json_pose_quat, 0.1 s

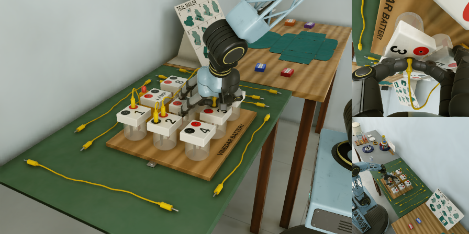R 487 -10 110, 21 -49 -85, 91 41 0, 6, tips 0 -17 158, 30 96 176, 0 12 160, -30 95 176. Base. Camera 215 894 598, 35 -80 -50, -92 -40 0
{"arm": {"position": [0.487, -0.010, 0.110], "rotation": [0.231, 0.524, 0.806, -0.152], "gripper": 0.006, "thumb": [0.000, -0.017, 0.158], "index": [0.030, 0.096, 0.176], "middle": [0.000, 0.012, 0.160], "ring": [-0.030, 0.095, 0.176]}, "base": [0.000, 0.000, 0.000]}

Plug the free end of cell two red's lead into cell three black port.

{"arm": {"position": [0.487, -0.009, 0.114], "rotation": [0.230, 0.524, 0.806, -0.152], "gripper": 0.011, "thumb": [0.000, -0.021, 0.158], "index": [0.030, 0.097, 0.176], "middle": [0.000, 0.016, 0.160], "ring": [-0.030, 0.096, 0.176]}}
